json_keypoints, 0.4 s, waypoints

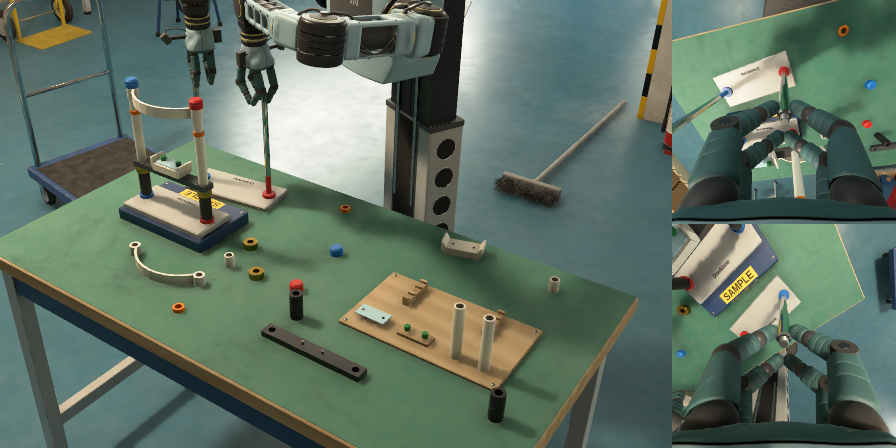R 422 -190 1025, 0 0 -100, -18 -98 0, 9, tips 18 -13 131, 19 13 130, -19 6 129, -19 -7 129. L 350 -22 1025, -1 0 -100, -25 97 0, 9, tips 19 13 131, 19 -12 131, -19 -6 128, -19 7 128. Base. Camera 1052 1641 1787, -41 -75 -52, -88 48 0
{"right": {"points": [421.8, -190.1, 1145.2, 424.8, -175.8, 1025.1, 419.4, -204.6, 1025.2], "thumb": [18.4, -12.8, 130.9], "index": [18.6, 12.7, 130.4], "middle": [-18.6, 6.3, 129.0], "ring": [-18.6, -7.1, 129.3]}, "left": {"points": [351.0, -22.0, 1145.1, 346.5, -7.9, 1025.2, 353.6, -35.8, 1025.1], "thumb": [19.4, 12.8, 130.8], "index": [18.6, -12.2, 130.8], "middle": [-18.6, -6.1, 128.4], "ring": [-18.6, 6.6, 128.4]}, "base": [0.0, 0.0, 0.000]}

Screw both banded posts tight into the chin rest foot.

{"right": {"points": [422.1, -190.4, 1143.5, 426.0, -171.1, 1023.5, 418.7, -209.8, 1023.5], "thumb": [18.3, -18.7, 131.3], "index": [18.6, 18.5, 130.9], "middle": [-18.6, 11.8, 129.3], "ring": [-18.6, -12.7, 129.6]}, "left": {"points": [351.7, -21.5, 1143.7, 346.0, -2.5, 1023.7, 355.7, -40.3, 1023.6], "thumb": [19.6, 19.0, 131.0], "index": [18.6, -18.0, 131.0], "middle": [-18.6, -11.9, 128.6], "ring": [-18.6, 12.5, 128.6]}, "base": [0.1, -0.1, 0.000]}
